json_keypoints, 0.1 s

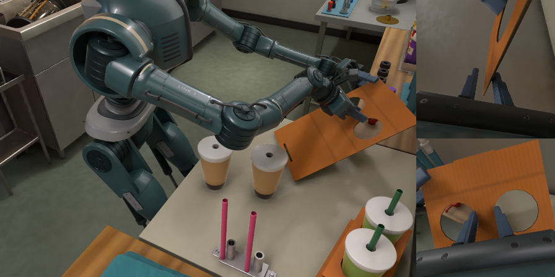R 638 79 924, 76 30 -57, 37 -93 0, 32. L 680 195 962, 65 -72 22, 49 18 -85, 27. Base. Camera 446 -857 1531, -21 75 -63, 96 26 0
{"right": {"points": [546.4, 42.3, 992.4, 628.4, 103.1, 924.1, 647.6, 54.6, 923.9]}, "left": {"points": [601.9, 282.0, 935.8, 691.8, 199.3, 941.8, 668.8, 190.7, 982.2]}, "base": [0.0, 0.0, 0.000]}

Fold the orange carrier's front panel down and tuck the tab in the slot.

{"right": {"points": [546.4, 42.4, 992.4, 628.8, 102.0, 924.1, 647.1, 55.7, 923.9]}, "left": {"points": [603.3, 280.3, 936.0, 692.5, 197.4, 943.1, 671.0, 189.3, 981.0]}, "base": [-0.2, -0.2, 0.000]}
